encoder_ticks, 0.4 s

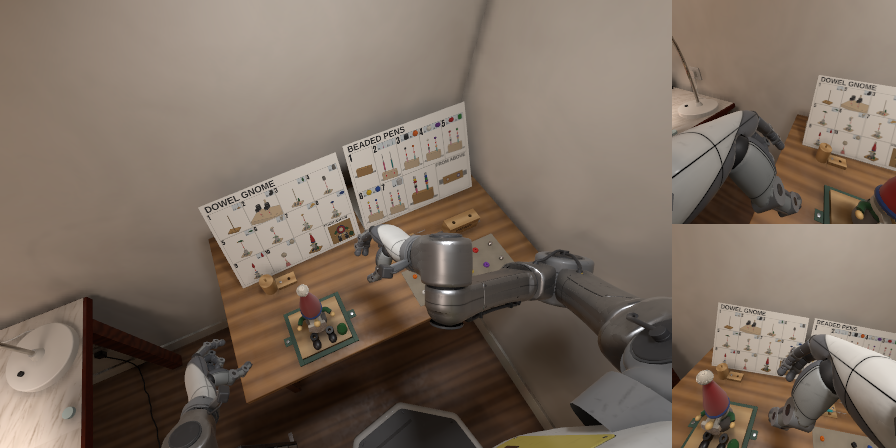R joints 20 36 -44 145 7 -102 93, 495 -139 320, 15 39 -91, 93 -37 -1, 48, tips 13 19 134, 26 82 136, 7 83 136, -11 43 71. L joints 33 70 -83 121 -19 -44 151, 540 210 206, 25 -59 -77, -92 -39 0, 46, tips 12 -8 134, 17 -93 135, 7 -47 80, -11 -44 71. Torso joints 893. Camera 239 44 983, 48 -24 -84, -56 -82 -9
2280,2454,1547,3699,2126,890,3101,48,13,19,134,26,82,136,7,83,136,-11,43,71,2428,2845,1109,3428,1829,1547,3766,46,12,-8,134,17,-93,135,7,-47,80,-11,-44,71,893

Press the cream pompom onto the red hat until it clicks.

done
